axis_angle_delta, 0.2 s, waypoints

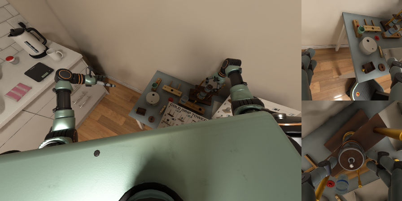R 483 -562 201, 0 0 -100, -91 -41 0, 54, tips 0 -36 146, 12 35 146, -12 35 147. L 575 216 315, 26 -70 -67, -75 -58 31, 126, tips 0 75 145, 12 -74 147, -12 -74 147. Base. Camera 115 -11 890, 42 -7 -90, -16 -99 0

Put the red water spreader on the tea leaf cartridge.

right position: 0.0 0.0 0.4; gripper: 5.4; thumb: 0.0 -0.1 0.0; index: 0.0 0.1 0.0; middle: 0.0 0.1 0.0
left position: 0.0 0.0 0.0
base: 0.0 0.0 0.0
